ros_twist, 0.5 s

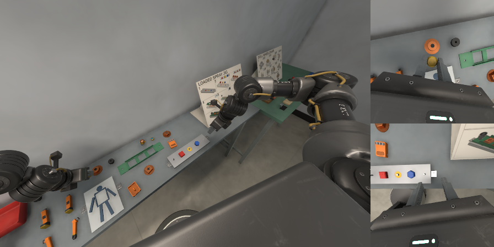R 471 -325 110, 28 15 -95, 47 -88 0, 46. L 469 306 73, 44 -6 -90, -14 -99 0, 25. Base. Camera 124 -29 630, 62 -24 -74, -36 -93 0

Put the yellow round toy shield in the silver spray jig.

right_twist: {linear: {x: 0.001, y: -0.005, z: 0.001}, angular: {x: 0.00, y: 0.00, z: 0.02}}
right_gripper: {position: 0.046}
left_twist: {linear: {x: -0.008, y: -0.240, z: 0.000}, angular: {x: 0.01, y: 0.00, z: -0.45}}
left_gripper: {position: 0.000}
cmd_vel: {linear: {x: 0.000, y: 0.000}, angular: {z: 0.000}}
